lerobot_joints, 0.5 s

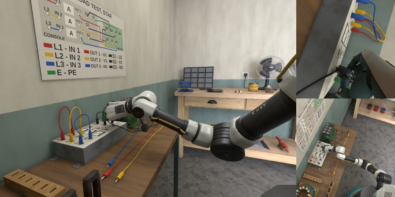R joints 26 35 96 22 -46 -59, 637 -488 96, 60 -66 -45, 74 67 1, 0, tips 20 36 106, 19 56 107, 7 45 62, -10 44 56, -22 42 51. Torso joints 246. Base. Camera 291 122 306, 25 -95 -17, -97 -25 -2
{"j1.pos": 26.2, "j2.pos": 35.0, "j3.pos": 95.7, "j4.pos": 21.5, "j5.pos": -45.7, "j6.pos": -58.5, "grip.pos": 0, "thumb_x.pos": 19.9, "thumb_y.pos": 35.6, "thumb_z.pos": 105.9, "index_x.pos": 19.1, "index_y.pos": 55.5, "index_z.pos": 107.3, "middle_x.pos": 6.5, "middle_y.pos": 44.9, "middle_z.pos": 62.2, "ring_x.pos": -10.1, "ring_y.pos": 43.6, "ring_z.pos": 56.1, "little_x.pos": -22.0, "little_y.pos": 41.8, "little_z.pos": 50.6, "t1.pos": 245.6, "forward.pos": 0.0, "left.pos": 0.0, "turn_left.pos": 0.0}

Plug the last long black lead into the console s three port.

{"j1.pos": 35.8, "j2.pos": 36.9, "j3.pos": 88.6, "j4.pos": 34.3, "j5.pos": -58.6, "j6.pos": -60.2, "grip.pos": 0, "thumb_x.pos": 20.9, "thumb_y.pos": 43.7, "thumb_z.pos": 101.9, "index_x.pos": 20.4, "index_y.pos": 47.5, "index_z.pos": 102.3, "middle_x.pos": 6.5, "middle_y.pos": 45.7, "middle_z.pos": 62.5, "ring_x.pos": -10.5, "ring_y.pos": 43.3, "ring_z.pos": 55.5, "little_x.pos": -21.3, "little_y.pos": 41.6, "little_z.pos": 50.9, "t1.pos": 245.7, "forward.pos": -0.1, "left.pos": 0.0, "turn_left.pos": 0.0}
